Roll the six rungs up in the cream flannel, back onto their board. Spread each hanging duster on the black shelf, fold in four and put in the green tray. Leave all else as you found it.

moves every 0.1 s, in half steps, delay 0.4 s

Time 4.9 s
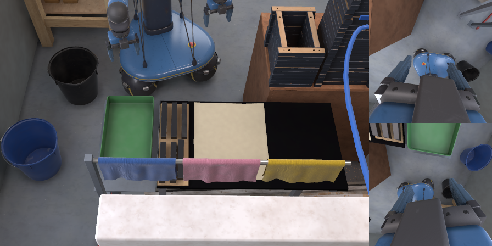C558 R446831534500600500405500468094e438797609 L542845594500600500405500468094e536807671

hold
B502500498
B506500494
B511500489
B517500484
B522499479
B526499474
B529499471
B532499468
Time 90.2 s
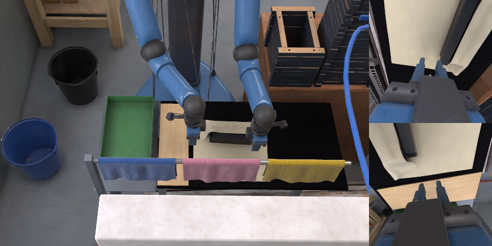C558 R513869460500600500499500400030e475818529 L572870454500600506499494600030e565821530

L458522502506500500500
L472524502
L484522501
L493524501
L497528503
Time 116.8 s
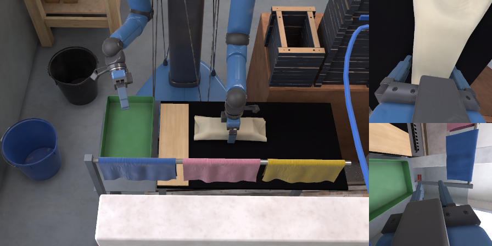C558 R451828469522542412511409459040e460828593 L553883478501600500501500600093e560831557

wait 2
L500500500500500500495
hold
L500498500500500500495
hold
L500500500500500500495
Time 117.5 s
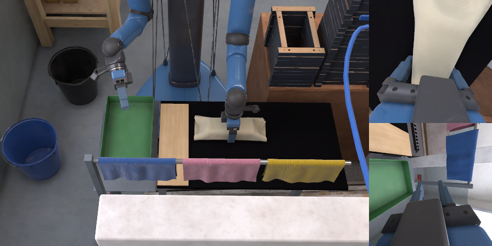C558 R451828469522542412511409459040e460828593 L553883478501600500501500600088e560831557

L500500500
L500500500500500500495
hold
hold
hold
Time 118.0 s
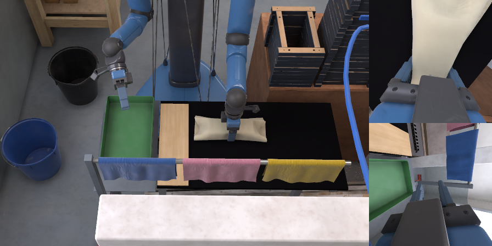C558 R451828469522542412511409459040e460828593 L553883478501600500501500600076e560831557

hold
L500496500500500500504
L500490500
L499484499
L500480500500498500500
L499476499
R500500500 L499472499500498500504
L497470497500496500500
L497478497500494500500
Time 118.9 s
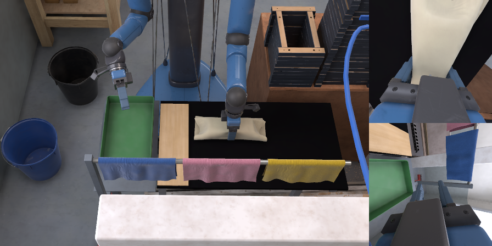C558 R451828469522542412511409459040e460828593 L553881478501600500501500600075e560831557

L496478496500490500504
L493480496500484500500
L486482494500474500500
L482484492500468500500
L480488491500464500500
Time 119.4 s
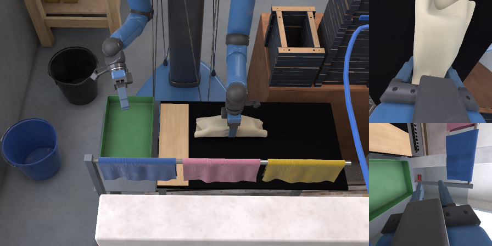C558 R451828469522542412511409459040e460828593 L553874478501600500497500600074e560831556

L479492492501464501500
L476496492501466501500
L475496491501466501500
L471496489501466501500
L466496491501466501500
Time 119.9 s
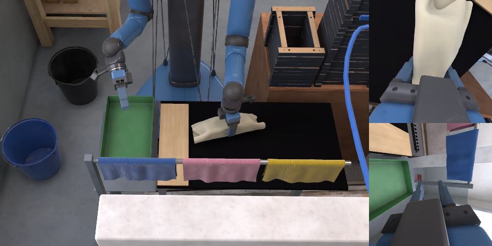C558 R451828469522542412511409459040e460828593 L549870476501600500472501596073e559830553

L461496490500466500500
L459496489499464501500
L459498489500464503500
L456496489501464501500
L455496490501466501500
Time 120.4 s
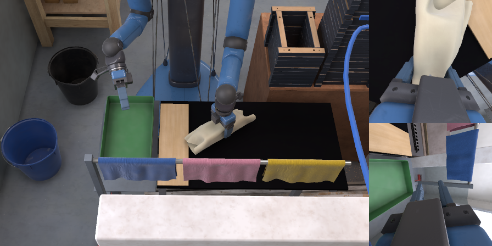C558 R451828469522543412511409459040e460828593 L541870473501600501443500582073e557829549

L455498490501466501500
L456498489500468500500
L458496490499470501500
L459496492500470503500
L461498493501472501500
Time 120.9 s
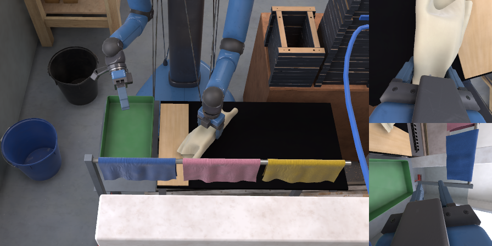C558 R451828469522543412511409459040e460828593 L529870470501600500419500558073e553828544

L461498493500474500500
L461502493499476501500
L458502493500476503500
L458504493500476503500
L461506493500478503500
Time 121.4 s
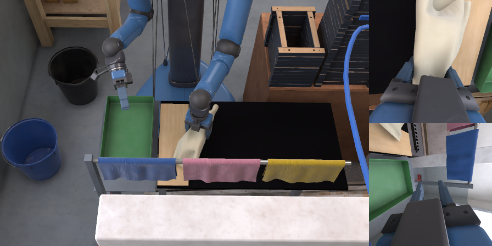C558 R451828469522543412511409459040e460828593 L518870467501600500405501532073e548826539

L466504496501480501500
L475502496500486500500
L483500497499492501500
L493500501
L499498501500498500500
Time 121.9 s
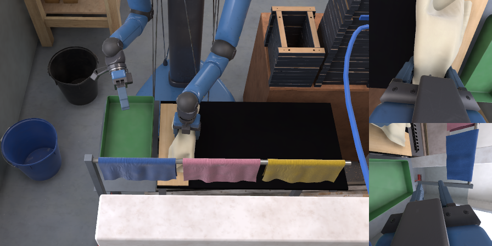C558 R451828469522543412511409459040e460828593 L507872465501600500400500509073e543823535

hold
hold
hold
hold
L500500500
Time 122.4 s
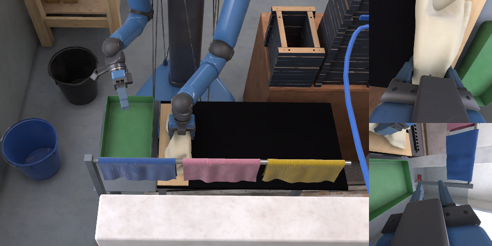C558 R451828469522542412511409459040e460828593 L503872465500600500400500501073e541822534

L499506501
L497510500
L496514501
L494514500
L494514500
L493514501
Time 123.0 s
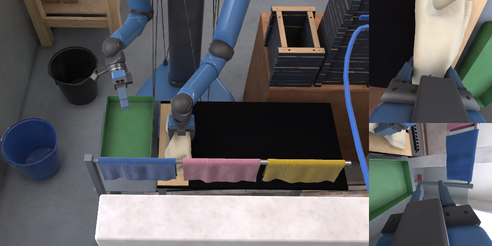C558 R451828469522543412511409459040e460828593 L502874465500600501400500501073e541822534

L493516501
L491516503
L490514501
L489516503
L487518504
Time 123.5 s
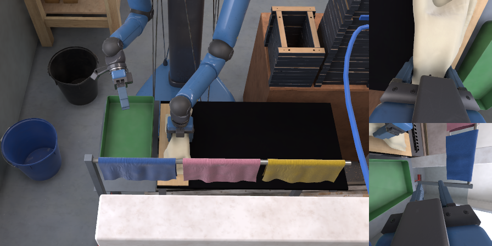C558 R452828469522542412511409459040e460828593 L501877465500600500400500501073e541822534

L487520504500500497500
L489520503
L490520504
L490520504500500497504
L490520504
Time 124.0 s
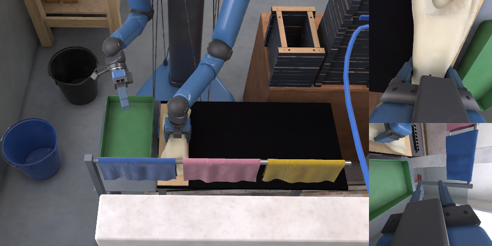C558 R452828469522542412511409459040e460828593 L498878464499600500400499501074e540821533

L493520504
L494518503
L496516504503500497504
hold
hold
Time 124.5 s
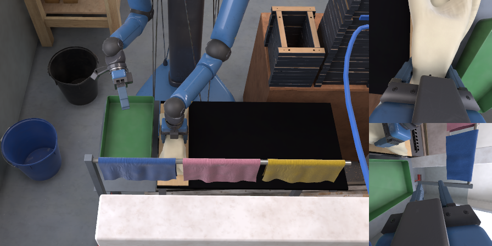C558 R451828469522542412511409459040e460828593 L495880464499600499400499501075e538821532

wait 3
L500512503
L500510503
L500508500
L500506500
L501506501
